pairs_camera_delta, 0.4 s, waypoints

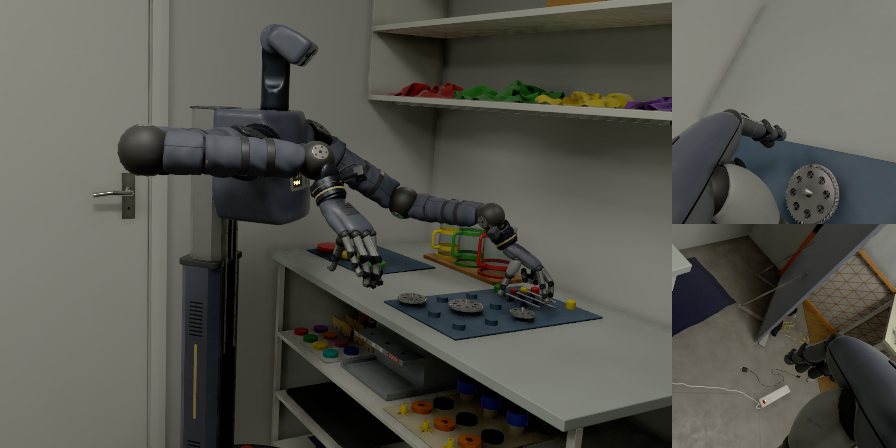R 33 89 1290, -6 98 19, 68 18 -71, 96, tips 15 -12 123, 21 106 124, 4 106 125, -13 107 122, -28 104 102. L 488 186 1820, -6 99 16, -95 -10 28, 96, tips 15 12 123, 24 -104 125, 6 -106 125, -9 -40 66, -21 -39 60. Base. Camera 565, 5 -98 -19

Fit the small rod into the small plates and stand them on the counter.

R: position x=+0 y=+0 z=+0 | L: position x=+0 y=+0 z=+0 thumb thumb_x=+0 thumb_y=+0 thumb_z=+1 index index_x=+0 index_y=-2 index_z=+0 middle middle_x=+0 middle_y=-1 middle_z=+0 little little_x=+0 little_y=+0 little_z=+0
